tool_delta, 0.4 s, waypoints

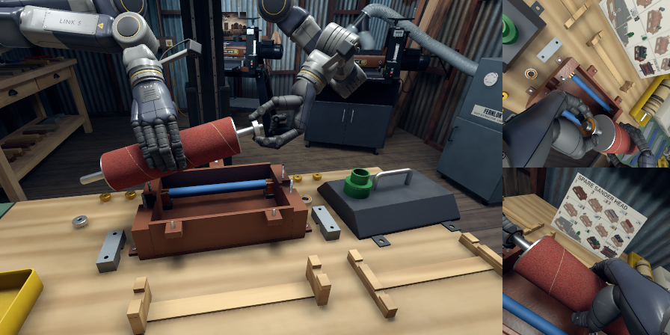R -143 225 465, 18 98 2, 25 -2 -97, 66, tips 15 9 125, 20 91 127, 3 90 126, -12 91 122, -28 99 105. L 13 186 498, -95 22 -22, -28 -91 30, 26, tips 18 -25 124, 24 -67 125, 6 -65 126, -10 -43 56, -22 -42 51. Base. Camera 397, 0 48 88, 100 0 0

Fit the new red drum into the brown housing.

R502499497500500499485t503550485i500478499m501480497r500491499l500500500 L500501503500500562485t496470489i498517494m500513494r500500500l500500500 B500500500
